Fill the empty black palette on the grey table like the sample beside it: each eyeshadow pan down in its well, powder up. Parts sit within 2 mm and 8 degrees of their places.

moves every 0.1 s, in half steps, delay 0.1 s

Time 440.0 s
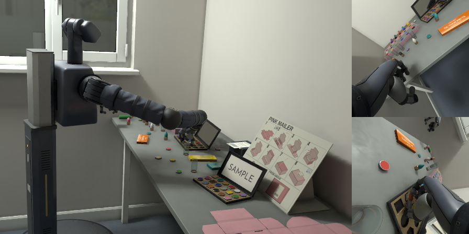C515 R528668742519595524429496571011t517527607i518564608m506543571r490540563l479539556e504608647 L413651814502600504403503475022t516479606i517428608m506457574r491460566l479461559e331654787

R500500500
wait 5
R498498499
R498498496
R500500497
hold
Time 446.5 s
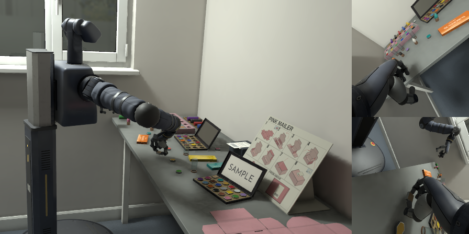C515 R495664696519595525427497568011t517529607i518564608m506544570r491541563l479539556e483594599 L413650814502600504403503475022t516479606i517428608m506457574r491460566l479461559e332654787

R540492598500516500500e554526575
R543494597500518500500
R543494597500518500500
R546496597501518498500
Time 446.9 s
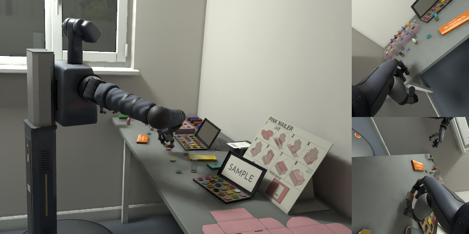C515 R504662715521595522435497576011t517529607i518564608m506544570r491541563l479539556e494599614 L413651814502600504403503475022t516479606i517428608m506457574r491460566l479461559e331654787

R546496597501520498500
R544498596501520498500
R544500596501520498500e527504589
R547502596501520498500
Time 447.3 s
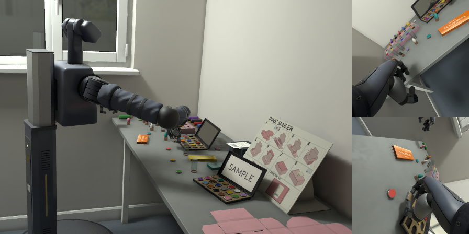C515 R513661736524595519446497584011t517529607i518564608m506544570r491541563l479539556e501603632 L413650814502600504403503475022t516479606i517428608m506457574r491460566l479461559e331654787

R547502596501520498500
R544502596500520500500
R544498596501520498500
R547494596501518498500
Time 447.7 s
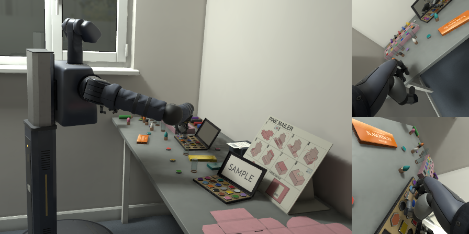C515 R523662757526595515459497591011t517529607i518564608m506544570r491541563l479539556e505605652 L413650814502600504403503475022t516479606i517428608m506457574r491460566l479461559e331654787

R545492594501518498500e492492604
R542494592500516497500
R535510570500512497500
R523530544
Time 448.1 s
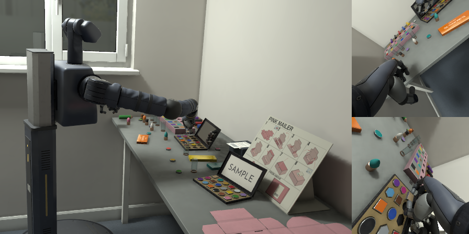C515 R533660777528595512471497596011t517529607i518564608m506544570r491541563l479539556e504604675 L413650814502600505403503475022t516479606i517428608m506457574r491460566l479461559e331654787

R517532517501504498500
R512522505
hold
hold
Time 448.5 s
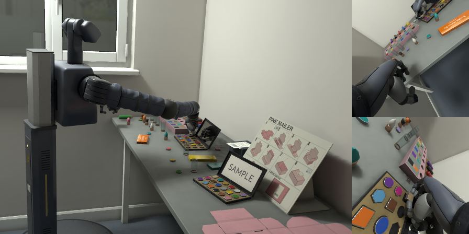C515 R537665783529595511475497597011t517529607i518564608m506544570r491541563l479539556e500607684 L413650814502600504403503475022t516479606i517428608m506457574r491460566l479461559e331654787

hold
R501502498
hold
hold
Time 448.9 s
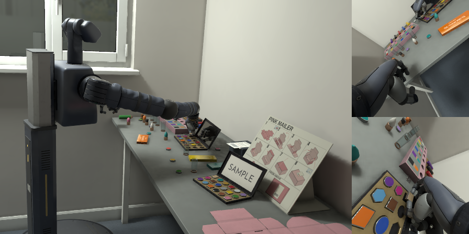C515 R537666783529595511474496597011t517529607i518564608m506544570r491541563l479539556e500607684 L413650814502600504403503475022t516479606i517428608m506457574r491460566l479461559e331654787

hold
R500504497
R501508496
R501508496
R501506498
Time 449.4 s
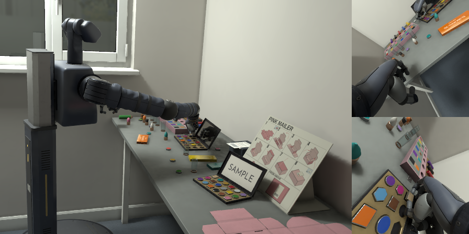C515 R538667782529595511474496597011t517529607i518564608m506544570r491541563l479539556e500608684 L413650814502600504403503475022t516479606i517428608m506457574r491460566l479461559e331654787

R500504500
hold
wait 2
Ri500499500
Rt500499500i500501500
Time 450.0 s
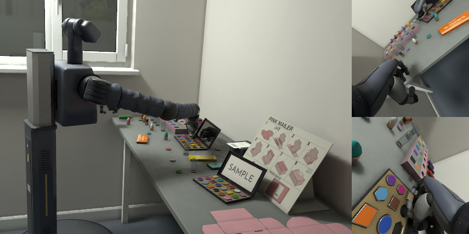C515 R538668782529595511474496597011t517529607i518564608m506544570r491541563l479539556e500608684 L413650814502600504403503475022t516479606i517428608m506457574r491460566l479461559e331654787

Rt500497500i500502500
Rt500496501i500504499
Rt499495500i499504500
Ri499504500m500500502r500500502l500500501
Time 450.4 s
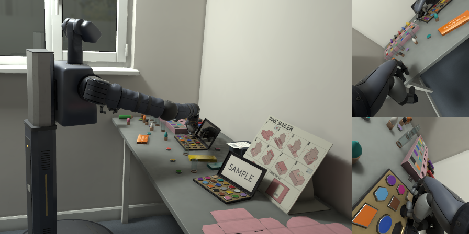C515 R538668782529595511474496597014t517526607i518566608m506544570r491541563l479539556e500608684 L413650814502600504403503475022t516479606i517428608m506457574r491460566l479461559e331654787

Rt500498499m500500503l500500502
Ri500502500m500500504
R500498500r500499502l500500502
R500494500
